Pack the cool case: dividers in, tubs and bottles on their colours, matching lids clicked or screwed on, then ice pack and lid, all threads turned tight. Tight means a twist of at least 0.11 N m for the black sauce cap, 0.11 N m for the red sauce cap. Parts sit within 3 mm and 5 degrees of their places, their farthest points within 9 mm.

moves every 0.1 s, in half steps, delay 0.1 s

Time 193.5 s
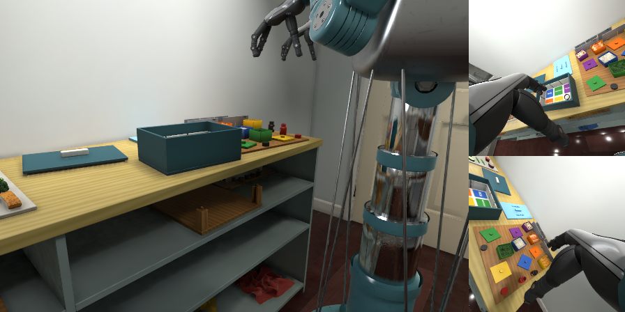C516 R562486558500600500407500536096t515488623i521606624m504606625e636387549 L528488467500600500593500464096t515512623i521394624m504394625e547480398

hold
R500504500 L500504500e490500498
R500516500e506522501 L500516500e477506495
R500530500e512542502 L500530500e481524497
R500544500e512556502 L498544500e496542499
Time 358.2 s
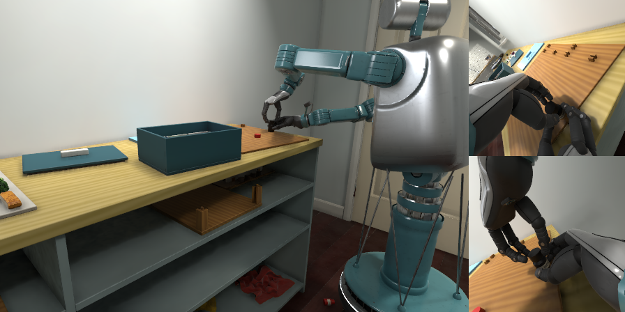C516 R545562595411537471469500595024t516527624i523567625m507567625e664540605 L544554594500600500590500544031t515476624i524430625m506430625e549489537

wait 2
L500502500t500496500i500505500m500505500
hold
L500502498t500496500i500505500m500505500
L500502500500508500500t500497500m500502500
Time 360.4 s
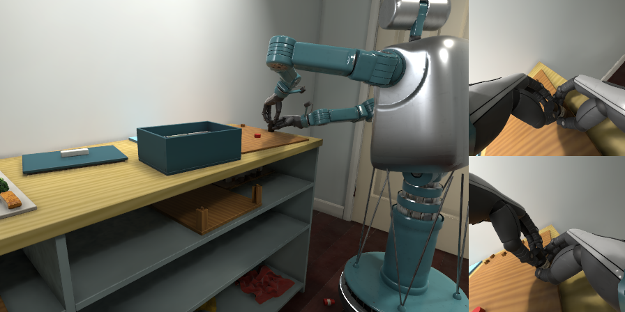C516 R545562595411537472469500595024t516527624i524567626m506567625e664540606 L544554594499600500563500422020t515471624i524436625m506436625e537486508

Rt500510498i499494499 L500502498498574498500t502478492i498511496e497490464
Rt500513497i499492499m500495499 L500502498500584500500
Rt501516496i499491498m500494498 L500502500500578500500
Rt501514496i499492498 L498502500500572500500t503477492i498513496m500511496
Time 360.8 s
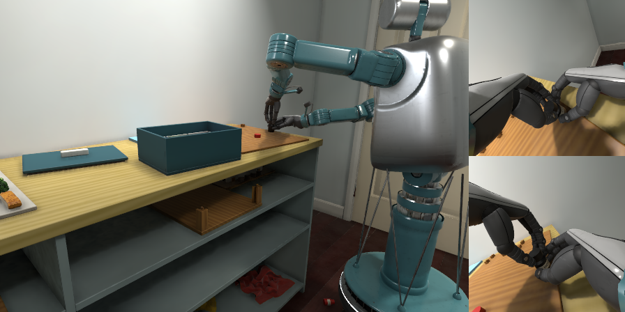C516 R545562595412537471469500595024t516527624i524567626m507567625e664541606 L544554594500600499526500403019t515470624i524436625m505436625e537485502

Rt500511497i499493498m500496499 L498500500502556500500t503476491m500511495
Rt500509497i499494498m500497499 L500500502502530500500
Rt500508498i499495498 Lt502477492
Ri499495499 Lt502478492i498512496m500510496
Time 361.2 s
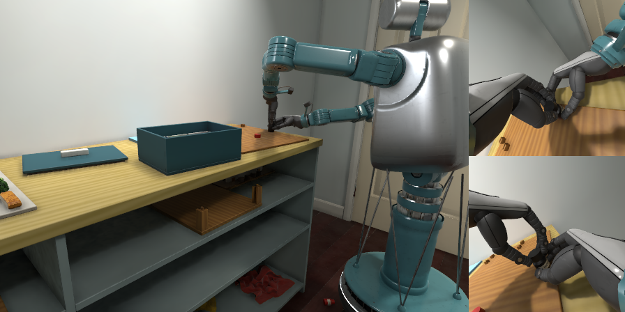C516 R545562595411537472470500595024t516527624i524567625m507567625e664541606 L544554594500600501488501401019t515470624i524436625m505437624e536487501

Rt500513497i499493499m499495499
Rt501520494i499489497m499492497 L500502500500504500500t502479493m501509497
Rt501519494 L500502500498528500500i498511497
Rt501516495i499490497m500493497 L500502500498556500500e498548512
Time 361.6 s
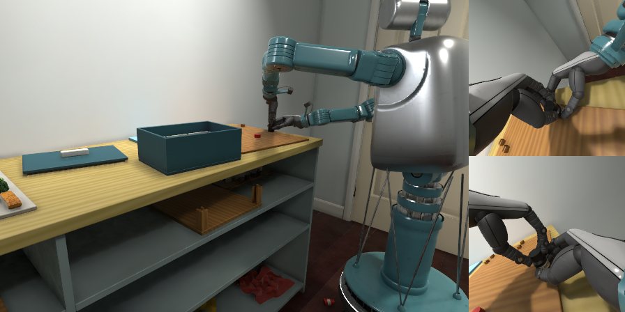C516 R545562595411537472469500595024t516528624i524567626m506567625e664541606 L544554594500600501486500401019t515470624i524436625m506437625e536488501

Rt501515496i499491498m500494498 L500502500500574500500e500564524
L500502498500590500500t501481494
L500502500500596500500t501482495i499510497m499508497
Rt501514496 L502500502502566500500t501483495
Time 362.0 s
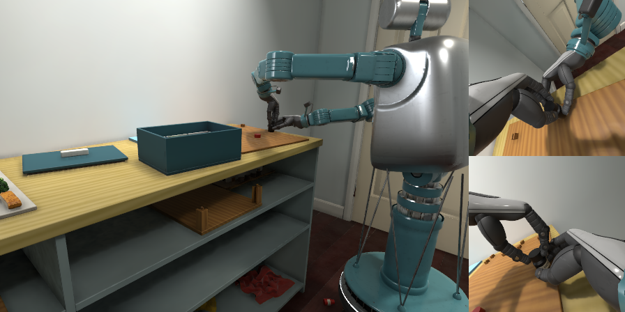C516 R545562595412537472469500595024t515527624i524567626m507566625e664540606 L544554594500600500441500419019t515470624i524436625m507436625e536497507

Rt501513497i498492498m500495499 L502500500502528500500i499509497m500507497
Rt500512497i499493498 Lt502483495i498508497
Rm500496499 Lt502484495
Rt501511497i499494498
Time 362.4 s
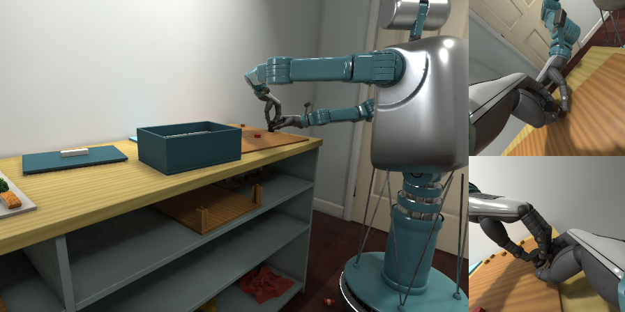C516 R545562595411537472469500595024t515527624i524566626m507566625e664540606 L544554594500600501420501440019t515471624i524437625m506436625e538500514

L500500500498514500500t502482494
Rt501511498 L500500500498542500500t502480494i499510497m499508497
Rt501514497i499493499 L500502502500562500500t502478492i499511496m499510496
Rt501516496i499492498m499494498 L500500502500570500500t503477492i498512496
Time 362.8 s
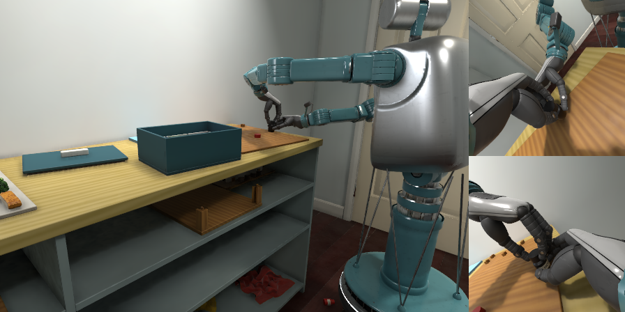C516 R545562595411537472469500595024t515527624i524566625m507566625e664540606 L544554594500600500416500446020t515471624i524436625m506436625e539500518

Rt501515496 L500500500500556500500
Rt501513497i499493498m500496499 L500500500500530500500
Rt501511497i499494498 L500500500
Rt501510498m500497499
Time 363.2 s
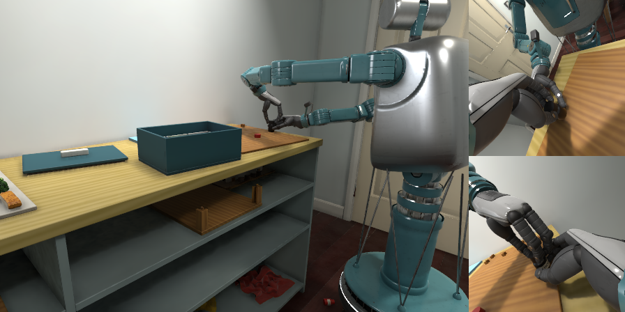C516 R545562595411537472469500595024t516527624i524566625m506566625e664540606 L544554594501600501401501485019t515471624i524437625m505437625e544501530

Ri499495499 Lt502479493i498511497
Rt500511497i499494499 Lt501484495i499508497m500507497
Rt500512497m500496499 L500498500t500495499i500503499m500502499
L500498500500494500500t500501500i500499500m500499500
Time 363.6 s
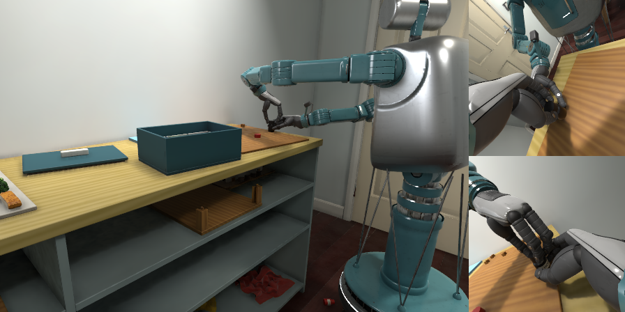C516 R545562595411537472469500595025t516527624i524567625m507566625e664540606 L544554594500600501401500487019t515471624i524436625m505437625e544501530

Rt501511498 L500498500500464500500t500501500i500499500m500499500e480490459
Rt500510498 L500500500500430500500t500501500i500498500m500498500
Ri499494499m500497499 L500500498500410500500t500501500i500497500m500497500
Rt500508498i500495499 L500500500500406500500t501505500i500494500m500494500
